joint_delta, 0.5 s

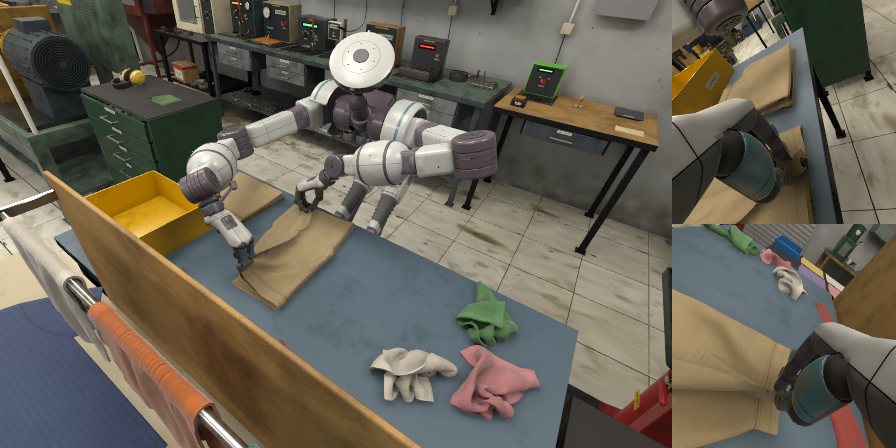R joints 120 14 -71 59 100 -72 -43, 908 102 85, 1 3 -100, 10 99 3, 0, tips 23 53 151, 30 70 154, 6 66 152. L joints -27 132 57 140 74 -34 29, 497 21 26, 0 0 -100, -35 94 0, 0, tips 22 -54 149, 29 -72 153, 6 -68 152. Torso joints 266. Base. Camera 1371 751 825, -65 -45 -61, -60 80 5

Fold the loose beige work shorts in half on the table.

Rt502520491i499483493m500495498 L498503501498498500503500t502483493i500516494m501506498 B500500500
